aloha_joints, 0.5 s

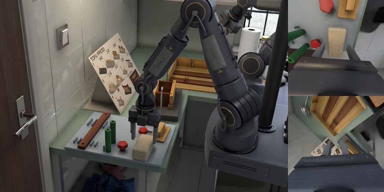R joints 3 -39 -23 123 -30 54 -77, 251 -432 1114, 50 -16 -85, -68 54 -50, 29. L joints -31 34 -39 121 1 30 92, 381 213 879, 0 1 -100, -100 -8 0, 72. Torso joints 525. Base. Camera 2 1231 1598, 32 -84 -45, -93 -37 3
[-0.549, 0.602, -0.675, 2.111, 0.010, 0.525, 1.607, 0.66, 0.049, -0.676, -0.397, 2.150, -0.523, 0.942, -1.340, 0.26, 0.525, 0.000, 0.000, 0.000]

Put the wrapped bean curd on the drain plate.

[-0.507, 0.627, -0.645, 2.114, 0.030, 0.487, 1.584, 0.62, 0.049, -0.675, -0.397, 2.150, -0.522, 0.942, -1.340, 0.26, 0.525, 0.000, 0.000, 0.000]
